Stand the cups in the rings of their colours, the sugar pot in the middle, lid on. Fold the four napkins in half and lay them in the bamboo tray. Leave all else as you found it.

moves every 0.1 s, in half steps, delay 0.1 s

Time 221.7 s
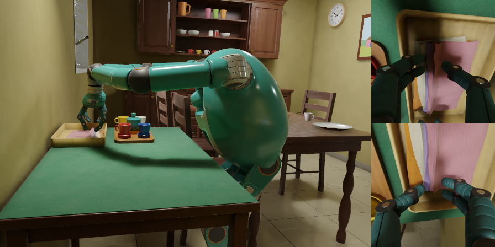C510 R392560616490600498403490476027t500478645i512522646m488521646e448501672 L403560572491600498403491476027t500523646i512479647m488479647e463507523

R500468500501500498500 L500468500
R499468502501500496500 L501470498
R500470500 L501470498501500498500
R501476498e499482497 L500476500
R500484500 L500484500
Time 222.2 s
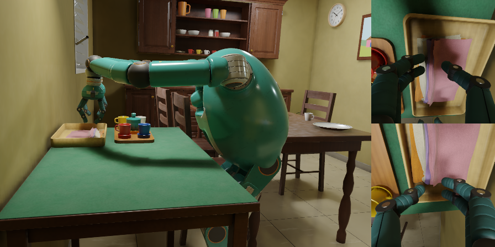C510 R392551616493600499403492476027t500478645i512522646m488521646e447497671 L403551572493600499403493476027t500523646i512479647m488479647e462502523

R499492502 L500492500
L500496500
hold
hold
R502494501t500495500i500504500m500505500 L503494499t500504500i500496500m500496500
R504488501t500487500i500513500m500513500 L503488499t500512500i500488500m500488500
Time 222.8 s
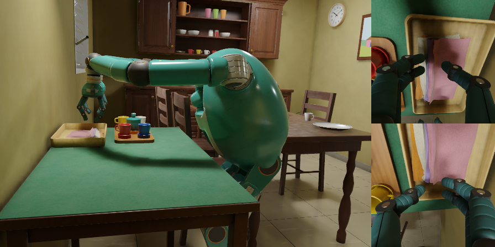C510 R392550616493600499403492476027t500478645i512522646m488522646e447495671 L403550572493600499403493476027t500523646i512479647m488478647e462501523

R506476502t500479500i500520500m500520500 L506476496t500520500i500480500m500480500
R509468505499500497500t500475500i500525500m500525500 L510468495t500525500i500475500m500475500
R511458506t500476500i500527500m500527500 L513458494t500525500i500473500m500473500
R511452506t500473500i500528500m500528500 L515454495t500527500i500476500m500477500
R513450507t500475500i500520501 L517452493t500526499i500479500m500479500
